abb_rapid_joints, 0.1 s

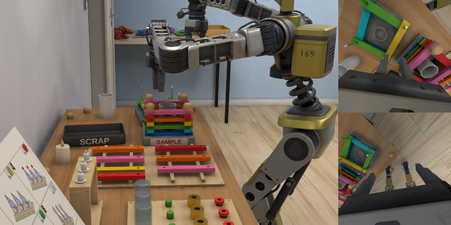R joints 104 20 -85 97 -75 98 -101, 402 -30 243, 0 0 -100, 0 -100 0, 110. L joints 75 55 -69 111 85 -101 -68, 415 238 139, 0 0 -100, -85 53 0, 32. Torso joints 368. Base. Camera -416 1614 509, 48 -83 -28, -87 -50 1
T_ROB_R: MoveAbsJ [104.2,20.0,-84.7,96.9,-75.4,98.2,-101.4], vmax, fine, tool0;
T_ROB_R: g_MoveTo 110.0;
T_ROB_L: MoveAbsJ [75.4,55.1,-69.3,110.9,85.3,-100.8,-67.9], vmax, fine, tool0;
T_ROB_L: g_MoveTo 31.8;
Set_torso [367.9];
Set_base [0.0,0.0,0.0];

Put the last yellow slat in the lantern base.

T_ROB_R: MoveAbsJ [103.9,20.0,-84.9,97.1,-75.6,98.0,-101.3], vmax, fine, tool0;
T_ROB_L: MoveAbsJ [77.4,58.7,-68.4,111.8,87.9,-102.2,-60.7], vmax, fine, tool0;
Set_torso [370.3];
